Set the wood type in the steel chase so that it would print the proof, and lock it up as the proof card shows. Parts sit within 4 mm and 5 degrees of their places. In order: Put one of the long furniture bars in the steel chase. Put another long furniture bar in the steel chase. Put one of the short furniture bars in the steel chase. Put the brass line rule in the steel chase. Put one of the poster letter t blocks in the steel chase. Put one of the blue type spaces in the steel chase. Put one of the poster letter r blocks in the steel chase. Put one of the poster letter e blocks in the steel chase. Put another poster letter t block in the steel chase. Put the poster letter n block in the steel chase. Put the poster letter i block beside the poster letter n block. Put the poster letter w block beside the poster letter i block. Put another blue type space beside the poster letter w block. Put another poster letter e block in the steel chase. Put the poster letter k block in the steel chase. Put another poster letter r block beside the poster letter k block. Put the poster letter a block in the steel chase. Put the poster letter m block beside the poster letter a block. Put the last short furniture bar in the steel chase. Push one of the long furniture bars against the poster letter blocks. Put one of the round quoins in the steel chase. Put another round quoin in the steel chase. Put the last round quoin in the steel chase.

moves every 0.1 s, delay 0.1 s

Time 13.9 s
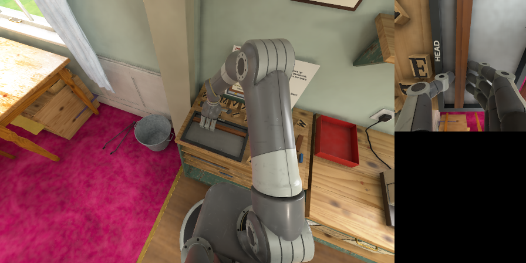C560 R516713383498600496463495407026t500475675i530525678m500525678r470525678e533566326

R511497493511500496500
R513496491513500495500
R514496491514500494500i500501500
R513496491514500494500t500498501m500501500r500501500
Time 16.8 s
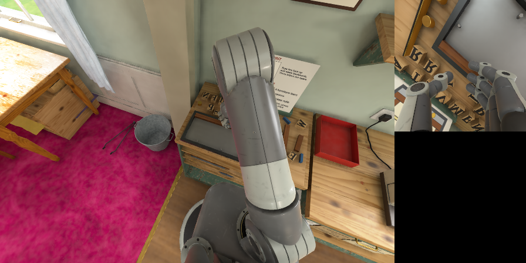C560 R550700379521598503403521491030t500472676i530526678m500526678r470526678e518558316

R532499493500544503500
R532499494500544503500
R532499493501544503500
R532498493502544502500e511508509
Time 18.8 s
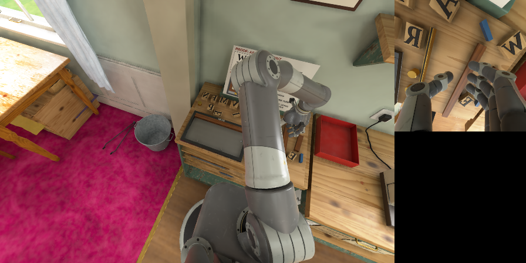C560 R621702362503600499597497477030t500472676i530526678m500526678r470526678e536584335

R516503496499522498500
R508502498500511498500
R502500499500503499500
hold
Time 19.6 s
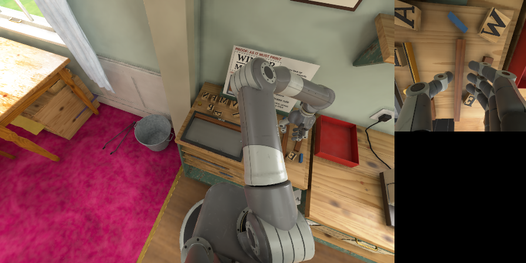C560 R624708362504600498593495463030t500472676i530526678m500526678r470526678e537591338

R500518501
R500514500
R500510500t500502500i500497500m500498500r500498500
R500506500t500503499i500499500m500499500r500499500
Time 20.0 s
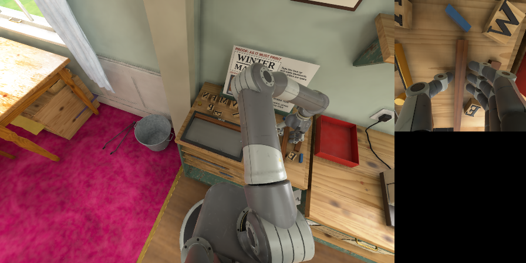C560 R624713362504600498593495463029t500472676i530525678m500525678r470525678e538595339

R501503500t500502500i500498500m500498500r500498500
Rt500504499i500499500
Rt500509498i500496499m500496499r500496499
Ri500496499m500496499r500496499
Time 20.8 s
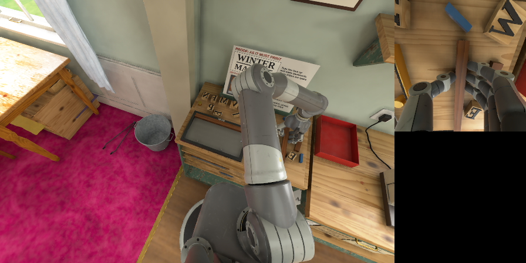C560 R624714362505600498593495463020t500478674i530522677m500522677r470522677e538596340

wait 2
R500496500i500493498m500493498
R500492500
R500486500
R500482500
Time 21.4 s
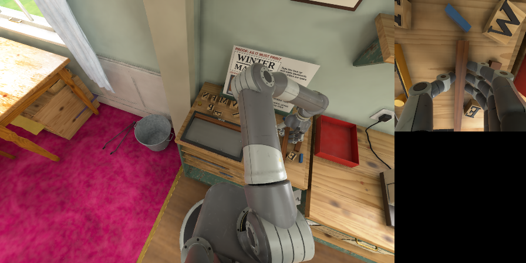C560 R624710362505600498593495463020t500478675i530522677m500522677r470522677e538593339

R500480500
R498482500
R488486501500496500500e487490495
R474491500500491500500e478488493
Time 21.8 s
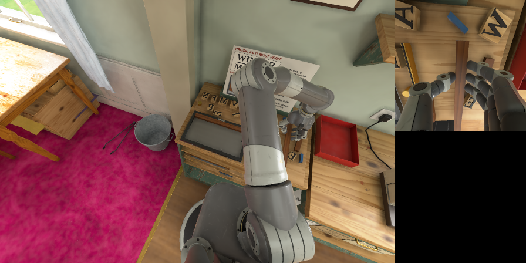C560 R621703362505600499594495465020t500478675i530522677m500522677r470522677e534588337

R458493501500485500500e469483489
R447494501500480500500e462479484
R440495501500478500500
R438495501500477500500
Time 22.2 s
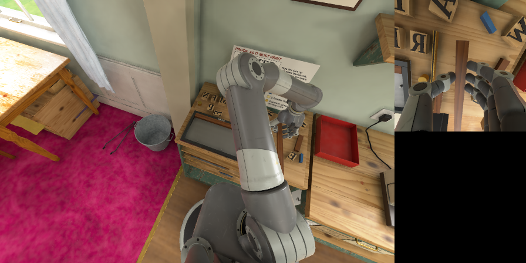C560 R603700362505600501599495488020t500478675i530522677m500522677r470522677e519578330

R437496501499477500500
R437497500499477501500e465482474
R438498501500477501500e467484474
R437499501500477501500
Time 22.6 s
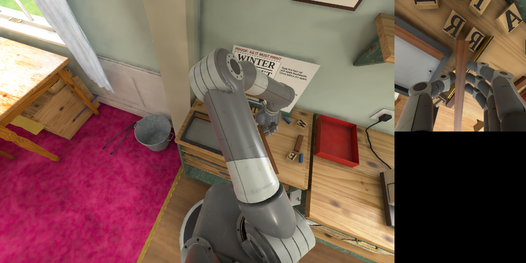C560 R572699363505600504596495528020t500478675i530522677m500522677r470522677e503570318

R437499501500477500500
R438499501500477500500
R437501501499477501500e478492475
R437501501499477501500e479495476
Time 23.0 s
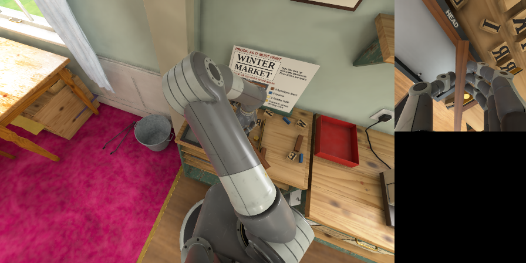C560 R544699364503600505580495560020t500478675i530522677m500522677r470522677e492564306

R437502501500477501500e481495477
R438503501500478501500e483497479
R440504501500478501500e485499482
R444504501500479501500e487501485
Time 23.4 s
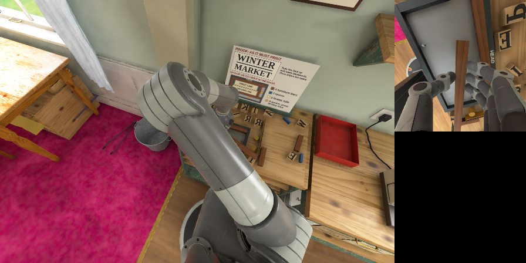C560 R516700364500600506554495584020t500478675i530522677m500522677r470522677e484563296

R455504501500484501500
R469505500500489501500
R485503500500494501500
R495501500
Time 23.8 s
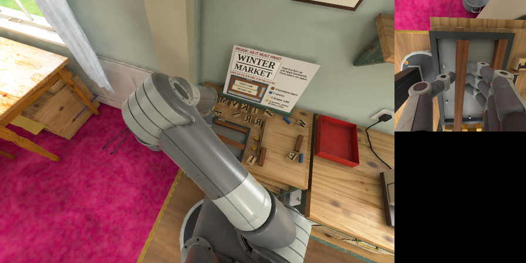C560 R501702364499600506538495592020t500478675i530522677m500522677r470522677e481564293

hold
R501499500
hold
hold
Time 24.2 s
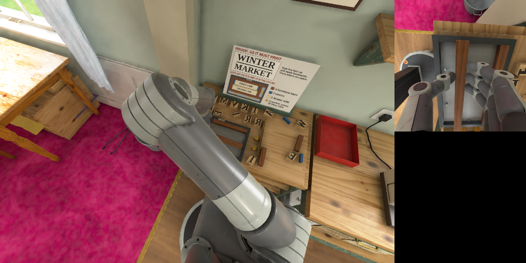C560 R501702364498600506538495592020t500478675i530522677m500522677r470522677e481563293

hold
R501499500
R501499500500500499500
R501500500
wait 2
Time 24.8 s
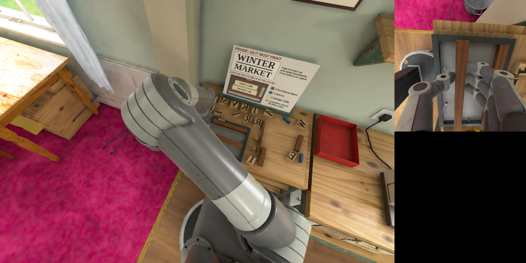C560 R501702364499600506538495592020t500478675i530522677m500522677r470522677e481564293

R500506499
R499512499
R499514499
R500511499
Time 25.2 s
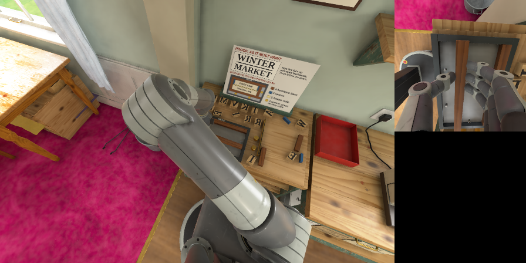C560 R501706364499600506538495592020t500478675i530522677m500522677r470522677e480566295

R501507500
R501504500
R502502499
R504500498
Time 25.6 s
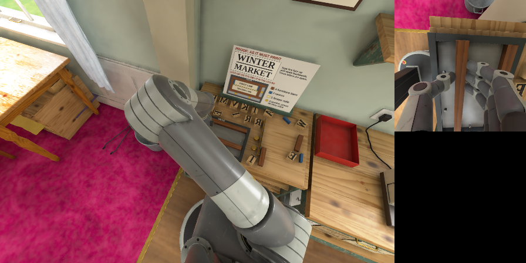C560 R501709364499600506538495592020t500478675i530522677m500522677r470522677e480567296

R504499498
R504500498
R502502499
R502505499499500498500
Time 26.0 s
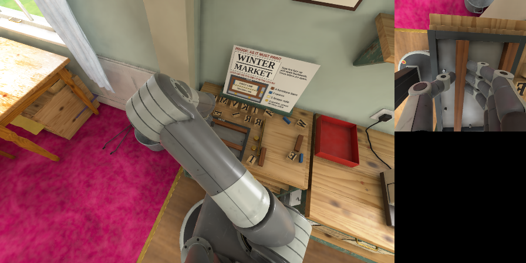C560 R502709364498600506538495592020t500478675i530522677m500522677r470522677e481567297

R502506500
R502507500499500498500
R502506500
R501505499500500499500t500509497i500495499m500495499r500495499
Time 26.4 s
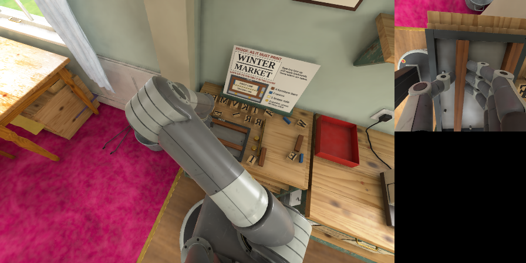C560 R502712364501600504537496593020t500478675i530522677m500522677r470522677e479570297

R502503499500500499500t500503499i500498500m500498500r500498500e495505499
Rt500499500i500501500m500501500r500501500
Rt500498500i500502500m500502500r500502500
Rt500498500i500502500m500502500r500503500
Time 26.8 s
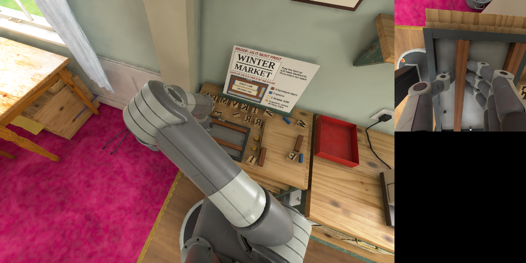C560 R502713364502600504537495593023t500477675i530523678m500523678r470523677e478571297

Rt500498500r500502500
R502500499499500500500
R514498496493500503500r500499499
R528496492486500506500
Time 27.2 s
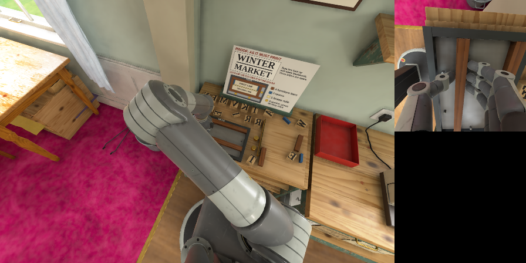C560 R503713363501600502537497593025t500476675i530524678m500524678r470525677e480571300

R536495491482500507500t500498500i500501500m500501500r500500501
R534495491483500507500t500497501r500502501
R519497490489500505500i500502500m500502500
R504499490e503501503
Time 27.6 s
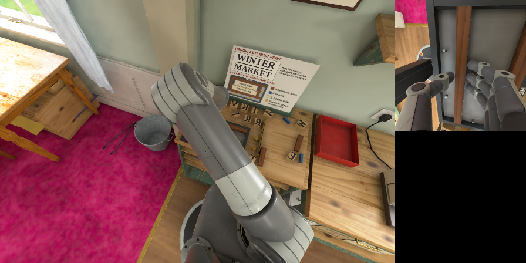C560 R517711358492598479537522590028t500474675i530525678m500525678r470525678e492571312

R496499489
R495500489t500499500
R497500492
R499500495
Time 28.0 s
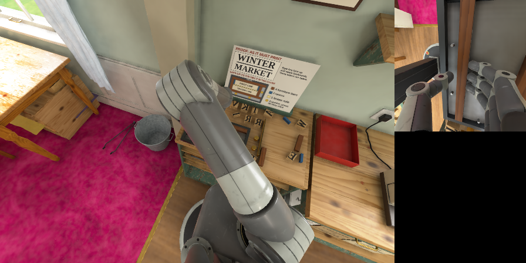C560 R516711354491597478536524590030t500473675i530526678m500526678r470526678e491570310

hold
R499500499
hold
hold
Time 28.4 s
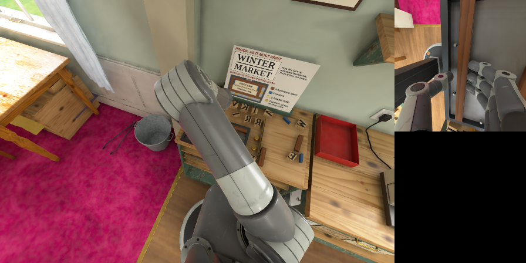C560 R515710353491597478536524590031t500472675i530526678m500526678r470526678e491570310

hold
hold
R501494501
R502488502
R501484502
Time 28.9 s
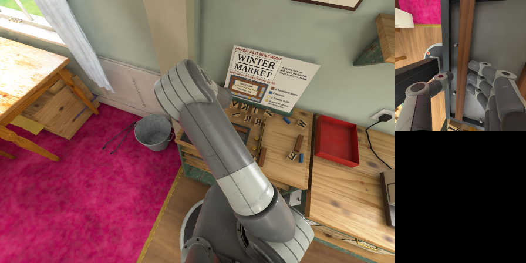C560 R516707354491597478536524590030t500472675i530526678m500526678r470526678e491568309

R502482501500501500500
R512487500501505499500
R526493499501510499500
R543495499502516499500e514496508
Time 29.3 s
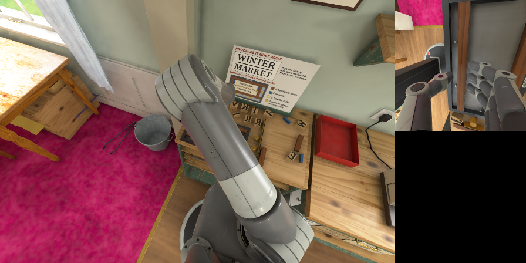C560 R524702354490598480546522586031t500472675i530526678m500526678r470526678e494564308

R554495499503521498500e518497511
R561496498503524498500e522498514
R564496498503525497500e524500515
R564497498503525496500e524502516
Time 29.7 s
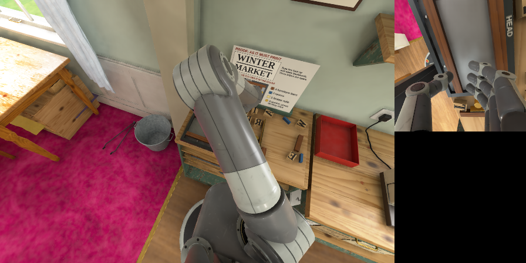C560 R547700353488599488572517567031t500472675i530526678m500526678r470526678e504563314

R563498498503525496500e523505517
R563498498502525496500e524509518
R564499498502525496500e525512519
R564499498502525495500e525514519
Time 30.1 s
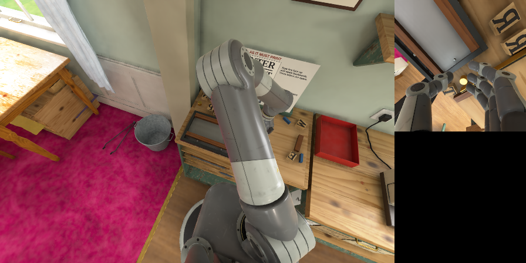C560 R576700352490599496593511535031t500472675i530526678m500526678r470526678e515567322

R563499498501525495500e526516519
R563500499501525495500e527519519
R564501499501524495500e528522519
R563502499500525495500
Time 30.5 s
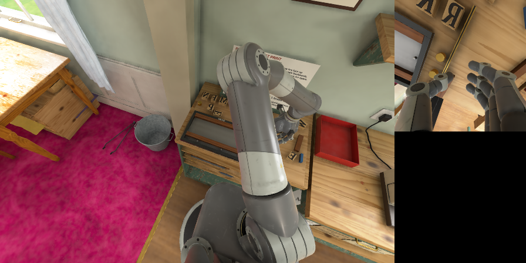C560 R608700352497600500600503492031t500472675i530526678m500526678r470526678e528576331

R563502499500525495500
R561503499500524495500
R556503499499522495500e530527512
R544504499499517496500e524524509
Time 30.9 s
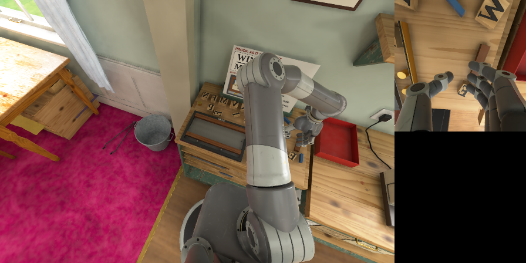C560 R634701351502600498591497458031t500472675i530526678m500526678r470526678e543587337

R531503500500512497500e518519506
R516502500500507498500
hold
hold
